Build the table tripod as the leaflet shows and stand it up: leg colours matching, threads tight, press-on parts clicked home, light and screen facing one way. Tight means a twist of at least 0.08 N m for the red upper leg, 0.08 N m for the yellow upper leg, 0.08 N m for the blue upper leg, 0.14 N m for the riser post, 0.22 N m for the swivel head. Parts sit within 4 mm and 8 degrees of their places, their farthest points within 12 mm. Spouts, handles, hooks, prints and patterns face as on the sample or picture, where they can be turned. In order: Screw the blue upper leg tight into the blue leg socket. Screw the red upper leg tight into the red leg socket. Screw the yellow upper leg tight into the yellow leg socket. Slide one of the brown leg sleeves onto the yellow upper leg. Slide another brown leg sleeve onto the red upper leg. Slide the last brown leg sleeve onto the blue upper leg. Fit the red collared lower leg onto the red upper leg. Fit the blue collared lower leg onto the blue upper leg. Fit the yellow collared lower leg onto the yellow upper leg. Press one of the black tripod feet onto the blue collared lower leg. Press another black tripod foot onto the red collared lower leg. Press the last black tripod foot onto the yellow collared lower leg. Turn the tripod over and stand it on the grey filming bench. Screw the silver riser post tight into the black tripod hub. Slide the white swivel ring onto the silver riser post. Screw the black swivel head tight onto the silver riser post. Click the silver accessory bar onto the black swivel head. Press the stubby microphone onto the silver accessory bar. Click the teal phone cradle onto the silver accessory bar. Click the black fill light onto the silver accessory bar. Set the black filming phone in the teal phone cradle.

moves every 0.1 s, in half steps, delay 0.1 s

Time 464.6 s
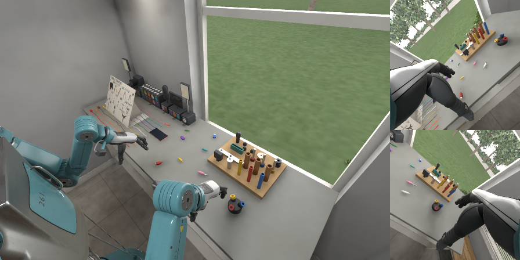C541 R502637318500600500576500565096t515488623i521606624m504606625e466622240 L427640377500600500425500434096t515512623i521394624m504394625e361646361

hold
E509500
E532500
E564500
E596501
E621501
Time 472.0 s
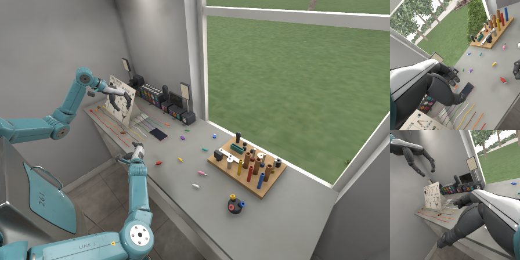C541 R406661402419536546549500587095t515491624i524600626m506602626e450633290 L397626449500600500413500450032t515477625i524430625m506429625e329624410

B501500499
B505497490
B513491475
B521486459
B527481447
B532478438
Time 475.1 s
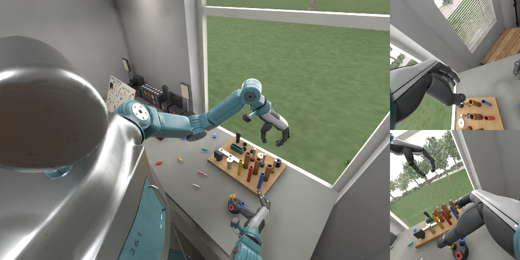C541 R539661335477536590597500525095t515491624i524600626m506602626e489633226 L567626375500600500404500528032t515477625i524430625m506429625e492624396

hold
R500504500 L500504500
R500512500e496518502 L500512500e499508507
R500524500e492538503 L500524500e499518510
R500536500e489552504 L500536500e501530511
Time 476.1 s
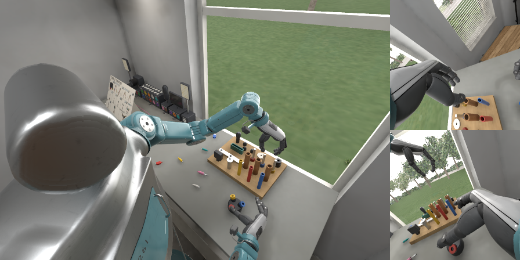C541 R539675335477536590597500525095t515491624i524600626m506602626e487648227 L567640374500600500404500528032t515477625i524430625m506429625e491635400

R501542498e492556503 L500542500e502540507
R500540500e493554502 L500540500e503538508
R500540500e495554503 L502540501e505538507
R500540500e493554505 L502540501e505540507
R500542500e495554503 L500540500e503538508
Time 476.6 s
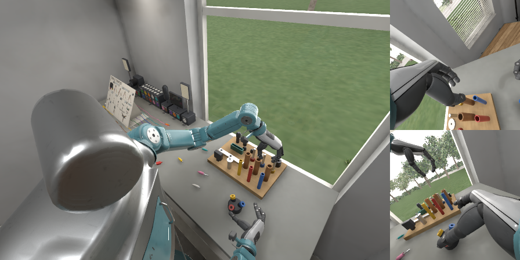C541 R539686335477536590597500525095t515491624i524600626m506602626e485663227 L567652375500600500404500528032t515477625i524430625m506429625e491646402

R500544500e495554503 L498544499e502540510
R500542500e493556505 L500542500e503540508
R500540500e493556505 L500542500e503538508
R500540500e493554505 L500540500e504536511
R500538500e492554506 L499540502e502536513
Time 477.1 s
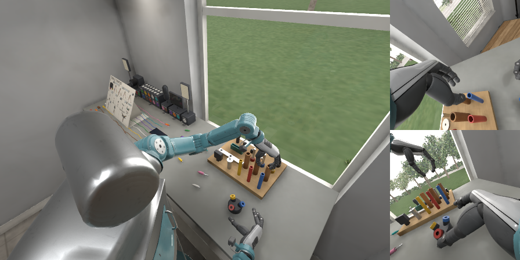C541 R539698335477536590597500525095t515491624i524600626m506602626e483678228 L567663374500600500404500528032t515477625i524430625m506429625e492657404

R500534500e491554508 L499532502e505532512
R500524500e491550508 L500522500e507526514
R500510500e492532506 L498510499e505510512
Re495510506 Le499500507
hold
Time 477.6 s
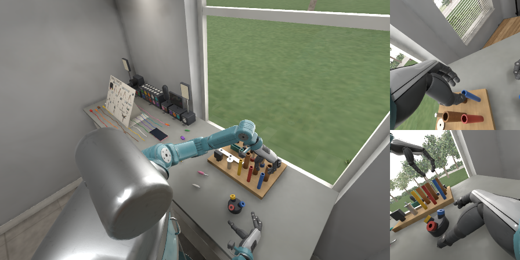C541 R539705335477536590597500525095t515491624i524600626m506602626e480691230 L567670374500600500404500528032t515477625i524430625m506429625e493665408

L500502500
hold
hold
R500502500500498500500 L500502500500496500500
R500502500500496500500 L502502501500488500500
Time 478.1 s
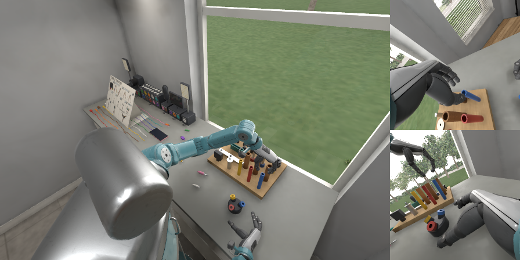C541 R539705335477536590597500525095t515491624i524600626m506602626e480691230 L567670375500600500404500528032t515477625i524430625m506429625e492664408

R502500501500494500500 L503504503500482500500
R502500501500492500500 L502508504500478500500
R503500500500488500500 L502512504500474500500
R501502498500488500500 L503514503500474500500
R503500500500490500500 L503514503500480500500
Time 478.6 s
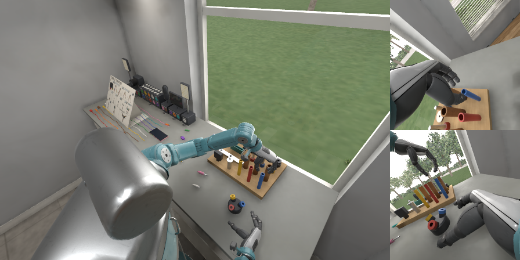C541 R539705335471536589595500531095t515491624i524600626m506602626e485688228 L568672375500600500401500511032t515477625i524430625m506429625e492665407

R502500501500494500500 L502514501500488500500
R500500500500496500500
L500504500500498500500
R500500500
hold
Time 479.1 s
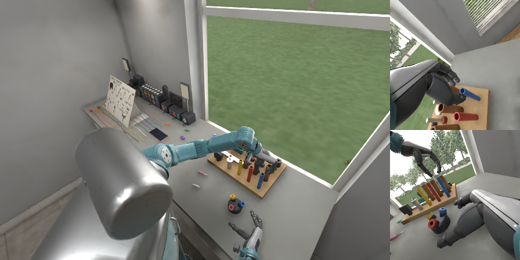C541 R539705335466536587593500537095t515491624i524600626m506602626e488686228 L568674376500600500400500501032t515477625i524430625m506429625e492667406

hold
hold
Re508494494
Re527480481
R500500500e543464474
Re549456474
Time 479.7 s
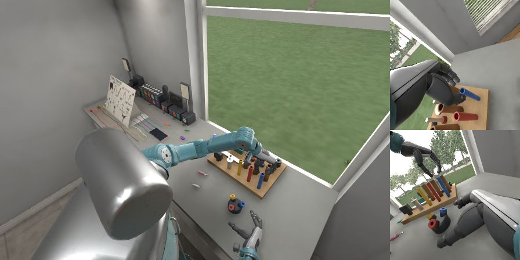C541 R539705335466536587593500537095t515491624i524600626m506602626e491684226 L568674376500600500400500500032t515477625i524430625m506429625e492667406

Re550452479
Re549450486
Re546446492
Re542448497
Re540448503
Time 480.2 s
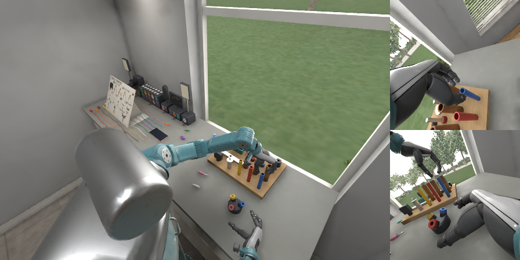C541 R539705336466536587593500537095t515491624i524600626m506602626e504671222 L568674376500600500400500500032t515477625i524430625m506429625e492667406

Re540446508
Re538442514
Re536440520
Re533440526
Re528442532
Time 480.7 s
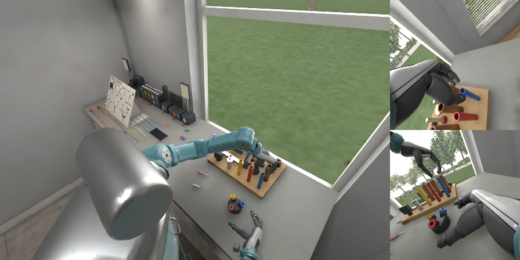C541 R539705335466536587593500537095t515491624i524600626m506602626e514656224 L568674376500600500400500500032t515477625i524430625m506429625e492667406

Re519460524
R501500498
hold
R500500500
hold
